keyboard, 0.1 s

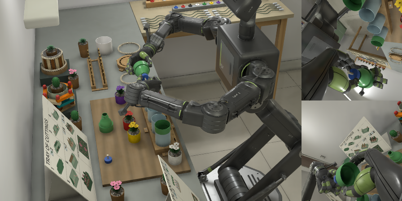R -79 985 1583, 21 -2 -98, -95 21 -21, 62, tips 15 7 125, 24 84 126, 6 84 126, -10 40 66, -21 39 60. L -60 985 1496, -21 0 98, -78 -60 -17, 23, tips 14 -27 124, 24 -64 124, 6 -66 125, -10 -43 56, -22 -42 51. Base. Camera 1301, -2 59 81, 100 4 0

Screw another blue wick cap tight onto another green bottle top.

R> x15 thumb 0 6 0 index 0 3 0 middle 0 -3 -1 L> x15
